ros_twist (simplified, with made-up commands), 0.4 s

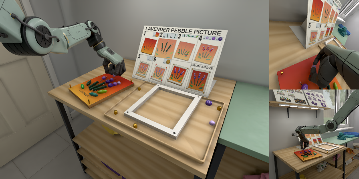R 698 32 44, -2 12 -99, 17 -98 -12, 4, tips 23 38 129, 24 69 131, 8 53 78, -13 51 69. Base. Camera 50 -395 416, 77 37 -52, 40 -91 -6

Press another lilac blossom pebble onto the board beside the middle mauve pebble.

twist: {linear: {x: -0.001, y: -0.001, z: -0.037}, angular: {x: 0.00, y: -0.02, z: 0.00}}
gripper: {position: 0.000}
thumb: {thumb_x: 0.000, thumb_y: 0.000, thumb_z: 0.000}
index: {index_x: 0.000, index_y: 0.000, index_z: 0.000}
middle: {middle_x: 0.000, middle_y: 0.000, middle_z: 0.000}
ring: {ring_x: 0.000, ring_y: 0.000, ring_z: 0.000}
cmd_vel: {linear: {x: 0.000, y: 0.000}, angular: {z: 0.000}}
